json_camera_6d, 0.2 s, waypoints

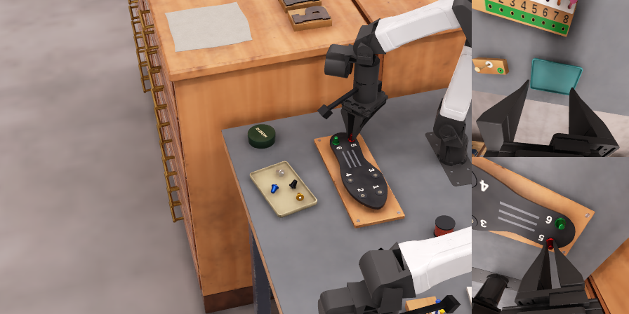R 278 -53 1890, 5 75 66, -73 -42 53, 11. L 275 350 1341, 5 73 69, 20 67 -72, 75. Camera 2048, -6 -75 -66
{"right": {"position": [0.278, -0.053, 1.890], "rotation": [-0.679, 0.510, -0.527, -0.732, -0.422, 0.534], "gripper": 0.011}, "left": {"position": [0.275, 0.350, 1.341], "rotation": [0.978, -0.172, 0.115, 0.201, 0.665, -0.719], "gripper": 0.075}}

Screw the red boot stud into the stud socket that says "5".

{"right": {"position": [0.279, -0.053, 1.890], "rotation": [-0.678, 0.511, -0.528, -0.733, -0.422, 0.534], "gripper": 0.024}, "left": {"position": [0.275, 0.350, 1.341], "rotation": [0.979, -0.171, 0.114, 0.200, 0.665, -0.719], "gripper": 0.075}}
